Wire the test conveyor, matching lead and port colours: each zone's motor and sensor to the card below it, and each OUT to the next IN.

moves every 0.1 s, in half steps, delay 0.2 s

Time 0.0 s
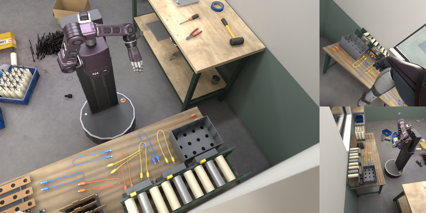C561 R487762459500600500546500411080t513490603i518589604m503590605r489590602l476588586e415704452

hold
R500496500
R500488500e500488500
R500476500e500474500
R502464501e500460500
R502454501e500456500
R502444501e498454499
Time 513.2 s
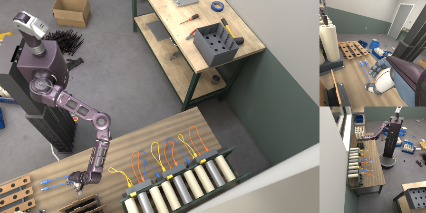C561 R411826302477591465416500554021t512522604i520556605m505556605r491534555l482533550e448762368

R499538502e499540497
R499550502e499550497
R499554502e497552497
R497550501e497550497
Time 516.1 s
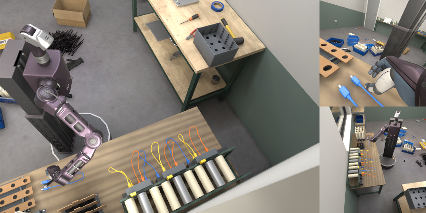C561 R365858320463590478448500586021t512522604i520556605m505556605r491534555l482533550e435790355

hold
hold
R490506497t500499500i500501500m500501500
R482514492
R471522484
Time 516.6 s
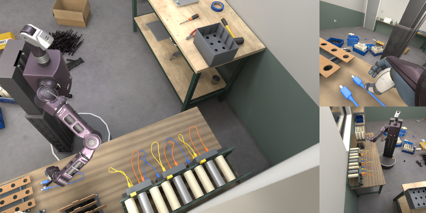C561 R365858320463590478448500586021t512522604i520556605m505556605r491534555l482533550e435790355

R468528481
R473530485
R484530493498498499500e476530496
R494524498e483530507
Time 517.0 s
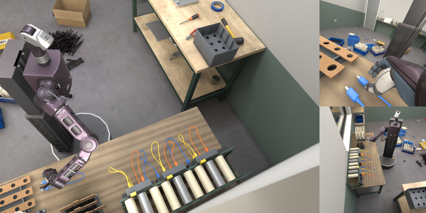C561 R360862316463590478448500586023t512521604i520557605m505557605r491534555l482533550e430794352

R499518502e486526510
R499508502e492512506
Re496506501
R499500502501500498500
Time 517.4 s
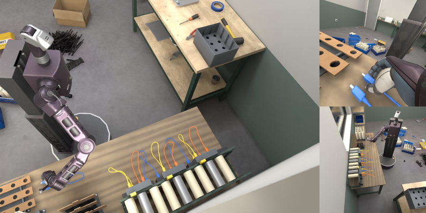C561 R358868315463590477448500585023t512521604i520557605m505557605r491534555l482533550e426799352

hold
hold
Rt500504500i500495500m500496500
hold
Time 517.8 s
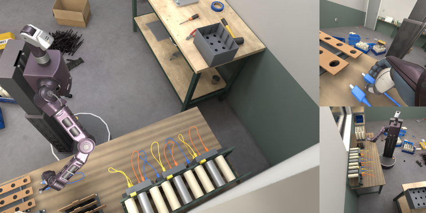C561 R358868315464591478448500585023t512521604i520557605m505557605r491534555l482533550e426800352

Rt500504500i500495500m500495500
Rt500504500i500495500m500495500
Rm500495500
Rt500499500i500500499m500495500
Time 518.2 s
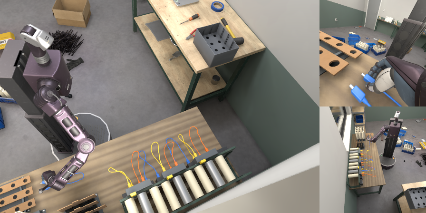C561 R358868315464591478448500585015t512525604i520553606m505553605r491534555l482533550e426800352

Ri500501499m500497500
Rt501509498i499494499m500498499r500500499l501500499
Rt502518495i499490498m499495497r500500497l501500498
Rt503523492i498488497m499492496
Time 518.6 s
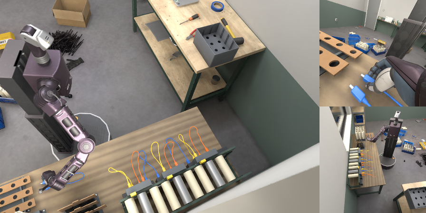C561 R358868316464591478448500585014t512524605i520552605m506549605r491534555l482533550e426800352

R500492500t502521492m499491495l501500498
R500476500i498488495m499490495r500500498l501500498
R499456502499498502500t502517494i499489496m499492496r500500498
R496440505499496502500t502514496i499491497m500493497r500500498l500500498
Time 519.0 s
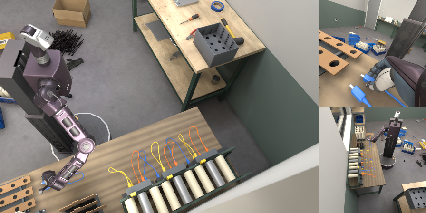C561 R358868315464591478448500585010t512527604i520550606m505549605r491534553l482533548e426800352

R494424506499492502500r500500498l500500498
R489408507497490503500t503515495r500500498
R487396508496486505500t503517495r500501498l500501498
R486390510496484505500t504519493i498491496m499492496r500501498
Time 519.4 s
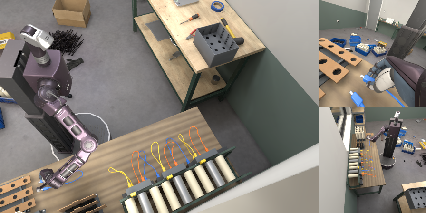C561 R357856316464590476445500584010t511526604i520549605m505549605r492534551l482533546e431794352

R487388508498484506500t504520493i498489496m499491496
R487388508498486506500t504521492r500501499l500501499
R487388508496486505500m499490495r500501499
R487388508496484505500i497489496e516458501
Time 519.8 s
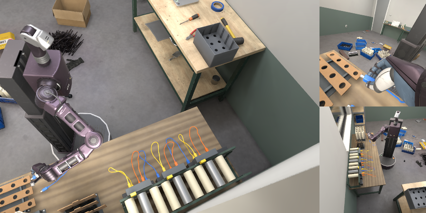C561 R355834317464589470437501577010t512527604i520549605m505549605r492534548l482534544e438784354

R484388510496484505500e515460501
R485390508496484505500e508458494
R485388508496484505500e507454492
R485388508496484505500e502454488
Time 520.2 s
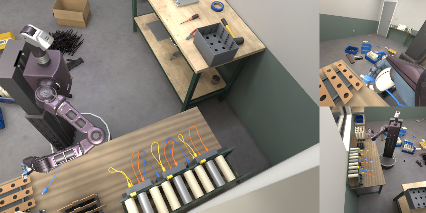C561 R352812318465587465429500570010t512527604i520550606m505549605r492535548l482534543e442774354

R485388508495484503500e502450486
R485388508495484503500
R485388508494484504500
R487392508496484505500
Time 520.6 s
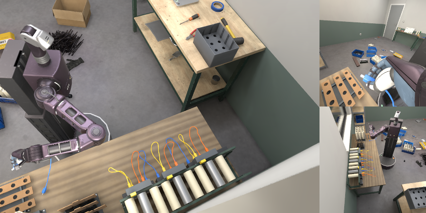C561 R349789320468585459422501562010t512527604i520550606m505549605r492535548l482534543e443764352

R487398508496486505500
R487412506497488503500
R490428505497490503500
R492446504497492503500
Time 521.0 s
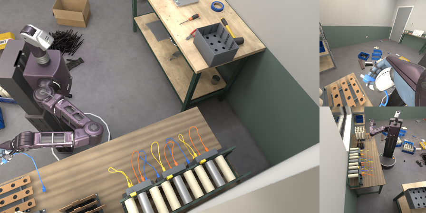C561 R347767321471583453415500553010t512527604i520550606m505549605r492535547l482534543e442752349

R495464503
Ri498488495r500501499l500501500e496498494
hold
R502498501
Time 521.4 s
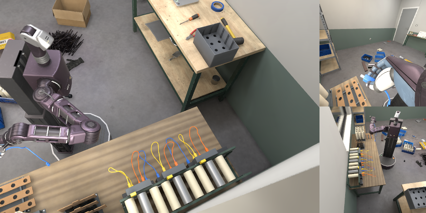C561 R345756322473582450412500548010t512527604i520550606m505549605r492535548l482534543e440744347

R501498503
hold
hold
hold
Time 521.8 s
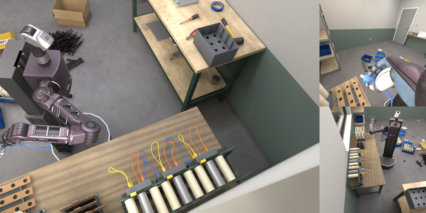C561 R345755321472582450413500548010t512527604i520549605m505549605r492536547l481535543e440745347

hold
hold
hold
hold
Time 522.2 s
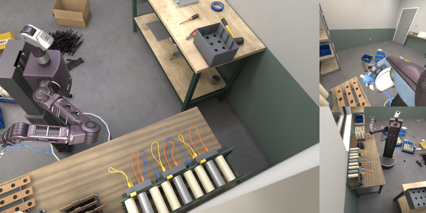C561 R345755321472582450413500548010t512527604i520549605m505549605r492536547l481535543e440745347

hold
hold
hold
hold
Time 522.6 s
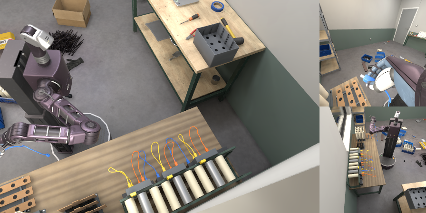C561 R345755321472582450413500548010t512527604i520549605m505549605r492536547l481535543e440745347

hold
Rt505520492i498487495m500491496
hold
hold
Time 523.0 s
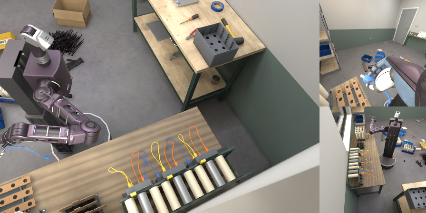C561 R345755321472582450413500548010t512527604i520549605m505549605r492536547l481535543e440745347

hold
hold
hold
hold
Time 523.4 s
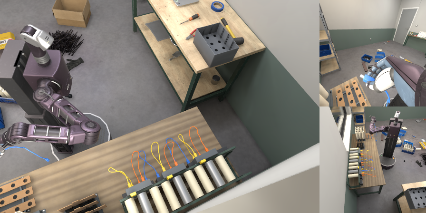C561 R345755321472582450413500548010t512527604i521549605m506549605r492536547l481535543e440745347

hold
hold
hold
hold
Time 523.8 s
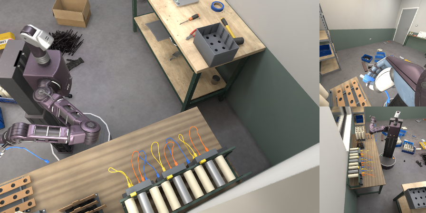C561 R345755321472582450413500548010t512527604i521549605m506549605r492536547l481535543e440745347

hold
hold
Rt506520493
hold
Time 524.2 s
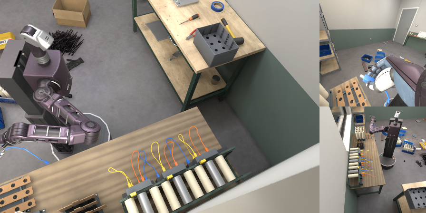C561 R345755321472582450413500548010t512527604i521549605m506549605r492536547l481535543e440745347

hold
hold
hold
hold
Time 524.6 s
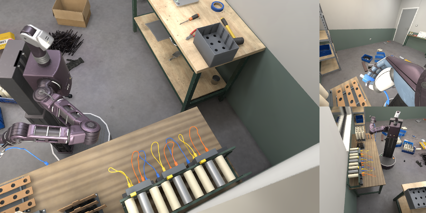C561 R345755321472582450413500548010t513527604i521549605m506549605r492536547l481535543e440745347

hold
B503500501
B508502505
B517503510
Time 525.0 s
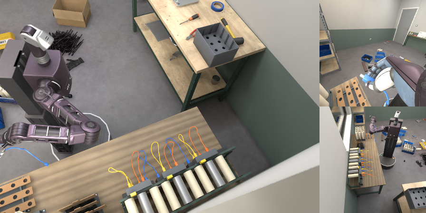C561 R345755321472582450413500548010t513526604i521549605m506549605r492536547l481535543e440745347

B525505514
Rt504521492i496486494 B533507518
Rt504517494i496488495m499494497 B540509523
Rt503515495i497489496m499495498 B547510527
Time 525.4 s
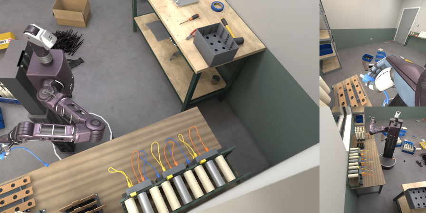C561 R353755322474582449411500546010t513526604i521549605m506549605r492536547l481535543e448745350

Ri498489496 B553511530
B558512532
B563513535
B567515538
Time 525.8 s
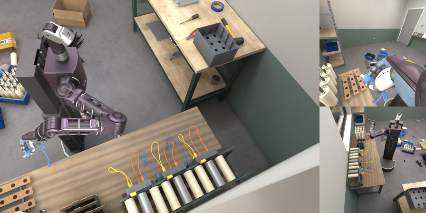C561 R385755327478582447408500539010t513526604i519550606m505549605r492536547l481535543e480745365

B570516540
B571516541
B572516541
B573516541
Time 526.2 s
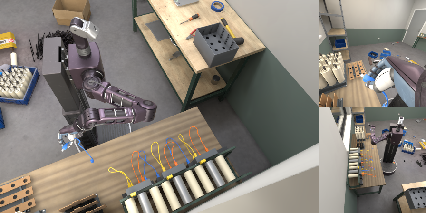C561 R419755336483582445404500530010t513526604i519550606m505549605r492536547l481535543e506745381

B573516541
B571516540
Rt502514496 B569516539
B565514537
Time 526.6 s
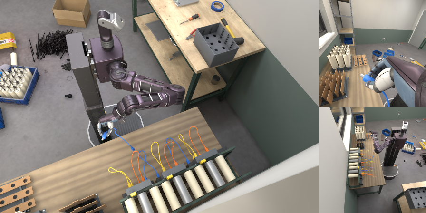C561 R460755352489582444402500518010t513526604i519550606m505549605r492536547l481535543e541745406

B560513534
B554512531
R492500498501498498500 B550511528
B543509525
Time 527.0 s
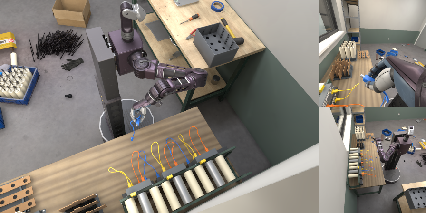C561 R496755370495582443400500508010t512526605i519549605m505549605r492536547l481535543e570745432

B536507520
B528505516
B521504511
B512502507
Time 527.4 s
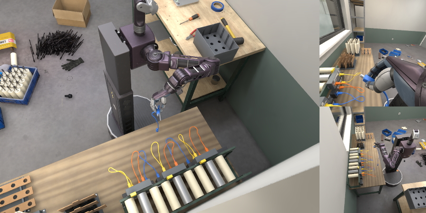C561 R518755385501582443400500499010t512526605i519549605m505549605r492536547l481535543e588744452

hold
hold
hold
hold
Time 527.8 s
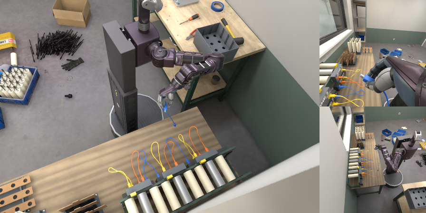C561 R525755389502582443400500497010t512526605i519549605m505549605r492536547l481535543e593744458

hold
hold
hold
hold
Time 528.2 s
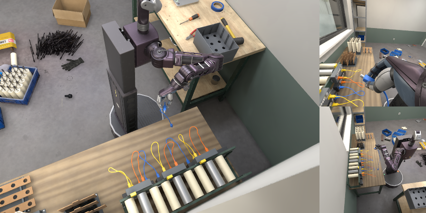C561 R524755389502582443400500497010t512526605i519549605m505549605r492536547l481535543e593744458

hold
hold
hold
hold
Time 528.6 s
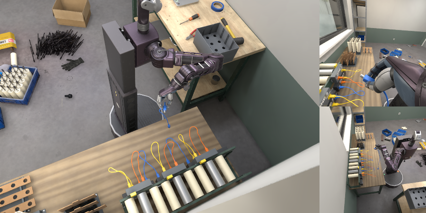C561 R524755389502582443400500497010t512526605i519549605m505549605r492536547l481535543e593744458

hold
hold
Rt502515495i499490496
hold
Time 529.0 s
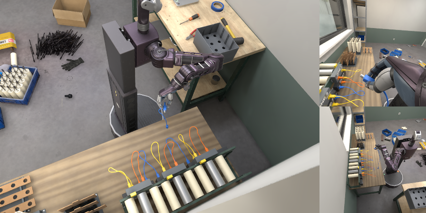C561 R525755389502582443400500497010t512526605i519549605m505549605r492536547l481535543e593744458

hold
hold
hold
R497500501
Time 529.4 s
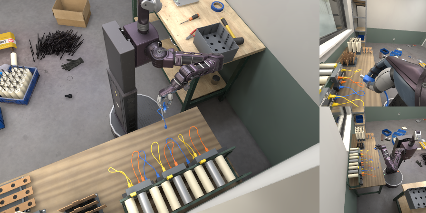C561 R525755389502582443400500497010t511526605i520548605m505549605r492536547l481535543e593744458

R495504496
R492508493
R494506494
R496502499
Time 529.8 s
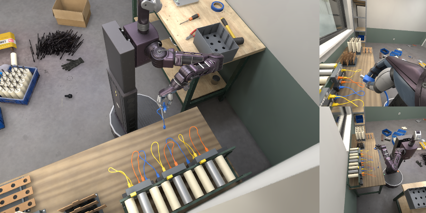C561 R524755388502582443400500497010t511526605i520548605m505549605r492536547l481535543e593744458

hold
R497500501
R495504496500502500500t504515495
R492514491
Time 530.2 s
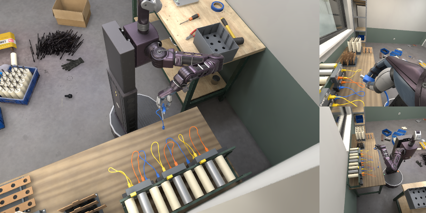C561 R524756387502582443400500497010t511526604i520548605m505549605r492536547l481535543e593744457

R504536493
R523558501
R553564517500502500500
R579558528t504517495i498490496m499494497
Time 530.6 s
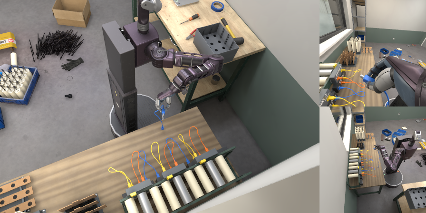C561 R523760386501582443400500498010t512526604i520548605m505549605r492536547l481535543e593746456

R590556534502502501500t504520493i498489495m499493496
R588560533506502500500t505521492i497488495m499492496
R582566531509504499500e488560561
R581572529511504499500e486552554
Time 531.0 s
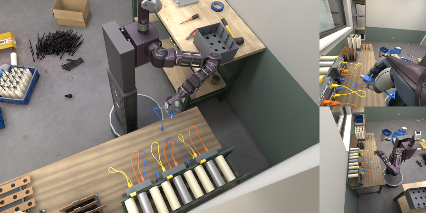C561 R538773390500582443400500499010t512526604i520548605m505549605r492536547l481535543e595758471

R577576529511504499500t504521493e488520544
R573576528513506498500e495488542
R573576528513504498500e498468531
R574576526511502499500e499472523
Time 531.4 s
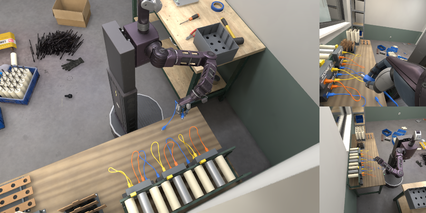C561 R554788396498586448400499502010t512526604i518549605m504548605r492536547l481535543e592768483

R575574529509496499500e498476518
R578572532507488498500e495492522
R577568534505478497500e489516528
R577564534503468499500
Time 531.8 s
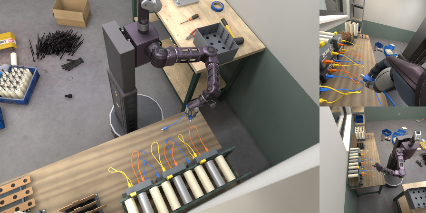C561 R570804401498589455400499503010t512526605i518549605m504548605r492536547l481535543e591763489

R574560532501464498500
R572562525501462498500t502521492
R565572502501468498500
R556580476500476500500
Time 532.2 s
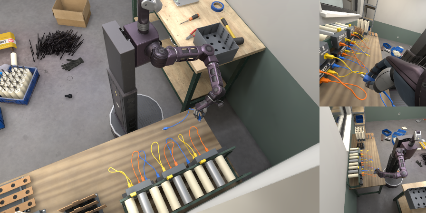C561 R587817408507590457401500484010t512526605i518549605m504548605r492536547l481535543e588768496

R543582451500486500500
R531582437501492498500
R517578423499494497500
R506572418499492497500
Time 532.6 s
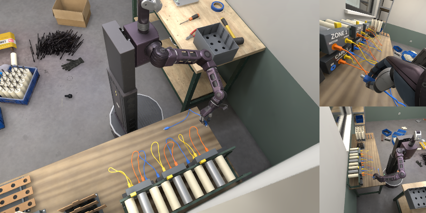C561 R600836403514590459406499466010t511526605i518549605m504549605r492536547l481535543e588781486

R495564412501488498500
R489556412501486498500e482546412
R487540416
R491524425498494499500t504522492i500488496m500490496
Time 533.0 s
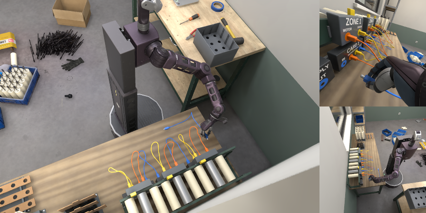C561 R602849388517590460408500461010t511526605i518549605m504549605r492536547l481535543e587788473

R494512441
R497508457
R499502479t503519493i498490496m500491495
R498500493t503516495i497492497m500492496
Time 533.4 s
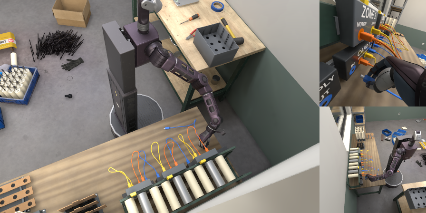C561 R600856373519590460410500457010t511527605i521549606m505549605r492536547l481535543e583794457

R497498501
Ri498492497m500493497
hold
hold
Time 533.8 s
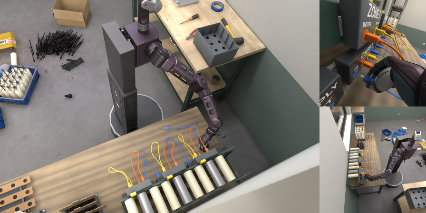C561 R600857370519590460410500457010t511526605i520549606m505549605r492536547l481535543e582794454

hold
hold
R502498492506500502500
R506498483508500502500
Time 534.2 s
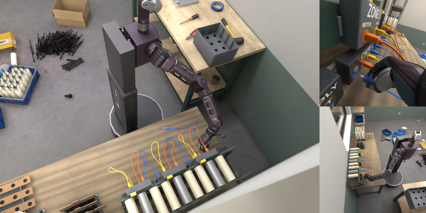C561 R600857370519590460410500457010t511526605i520549606m506549605r492536547l481535543e582794454

R504498482506500502500
R502498488
R502496492
R504496495
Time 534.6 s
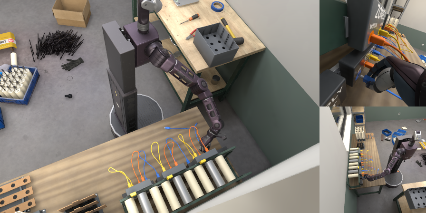C561 R601857367518592464410500457010t511526605i520549606m506549605r492536547l481535543e581793448

hold
hold
Rt503519494m499491496
Rt503521492i498490496
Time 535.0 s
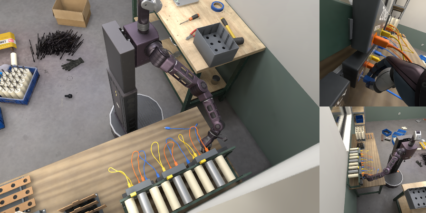C561 R602856366517592464410500457010t511526605i520549606m506549605r492536547l481535543e580793446

Rt504523491m499490495
R501500498t505528488i497487495m499487493
R504500495m499486493
R508500490t505528487i497486494
